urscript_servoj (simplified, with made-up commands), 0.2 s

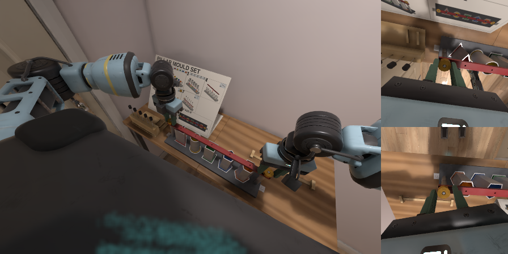R joints 108 34 -100 119 -92 82 -107, 379 -116 132, -1 0 -100, -20 98 0, 38. L joints 100 61 -90 116 86 -87 -133, 418 290 132, 0 0 -100, -14 -99 0, 28. Torso joints 484. Base. Head 28 51. Camera 124 36 551, 56 30 -77, 47 -88 0
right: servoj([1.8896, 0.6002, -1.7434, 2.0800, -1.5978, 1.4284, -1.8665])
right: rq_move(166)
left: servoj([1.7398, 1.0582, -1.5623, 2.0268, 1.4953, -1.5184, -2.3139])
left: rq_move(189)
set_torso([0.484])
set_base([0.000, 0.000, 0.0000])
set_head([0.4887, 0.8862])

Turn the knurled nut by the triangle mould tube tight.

right: servoj([1.8931, 0.5973, -1.7523, 2.0783, -1.5981, 1.4243, -2.3367])
right: rq_move(165)
left: servoj([1.7476, 1.0563, -1.5770, 2.0229, 1.4992, -1.5121, -2.7690])
left: rq_move(217)
set_base([0.000, 0.000, -0.0002])
set_head([0.4867, 0.8861])
